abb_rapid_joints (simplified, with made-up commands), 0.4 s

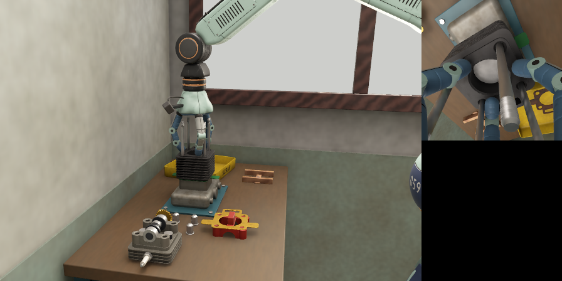R joints 16 51 70 2 53 53, 587 -170 148, 0 0 -100, 34 -94 0, 51, tips 0 -34 146, 28 17 146, -29 17 146. Torso joints 300. Base. Camera 520 792 411, 2 -97 -25, -100 -3 1
MoveAbsJ [15.8,51.3,70.5,2.2,52.8,53.0], v10, fine, tool0;
g_MoveTo 50.8;
Set_thumb [0.0,-33.5,146.1];
Set_index [28.4,16.7,146.4];
Set_middle [-29.0,17.1,145.6];
Set_torso [299.5];
Set_base [0.0,0.0,0.0];

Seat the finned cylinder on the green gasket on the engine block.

MoveAbsJ [15.6,52.7,70.5,1.8,51.1,53.4], v30, fine, tool0;
g_MoveTo 14.2;
Set_thumb [0.0,-17.7,142.0];
Set_index [9.4,5.3,139.0];
Set_middle [-10.6,6.1,139.5];
Set_torso [298.4];
Set_base [0.1,0.0,0.0];
